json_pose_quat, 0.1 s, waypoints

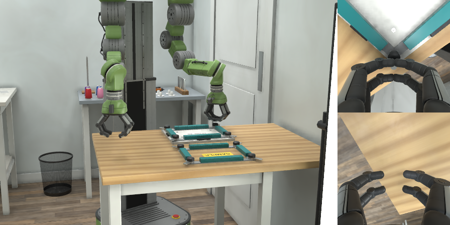R 505 -422 74, 0 0 -100, 69 73 0, 37, tips 18 -26 130, 18 26 131, -18 26 131, -18 -26 130. L 418 172 40, -3 7 -100, -92 -39 0, 0, tips 18 7 128, 18 -5 127, -18 -6 129, -18 6 128. Base. Camera 1958 -1178 509, -80 56 -20, 57 82 0
{"right": {"position": [0.505, -0.422, 0.074], "rotation": [0.002, -0.370, -0.929, 0.000], "gripper": 0.037, "thumb": [0.018, -0.026, 0.130], "index": [0.018, 0.026, 0.131], "middle": [-0.018, 0.026, 0.131], "ring": [-0.018, -0.026, 0.130]}, "left": {"position": [0.418, 0.172, 0.040], "rotation": [0.022, -0.834, 0.550, 0.034], "gripper": 0.000, "thumb": [0.018, 0.007, 0.128], "index": [0.018, -0.005, 0.127], "middle": [-0.018, -0.006, 0.129], "ring": [-0.018, 0.006, 0.128]}, "base": [0.000, 0.000, 0.000]}

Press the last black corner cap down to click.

{"right": {"position": [0.504, -0.422, 0.074], "rotation": [0.000, -0.363, -0.932, -0.001], "gripper": 0.038, "ring": [-0.018, -0.025, 0.130]}, "left": {"position": [0.418, 0.172, 0.041], "rotation": [0.028, -0.834, 0.550, 0.036], "gripper": 0.004, "thumb": [0.018, 0.010, 0.131], "index": [0.018, -0.010, 0.131], "middle": [-0.018, -0.010, 0.131], "ring": [-0.018, 0.010, 0.130]}}
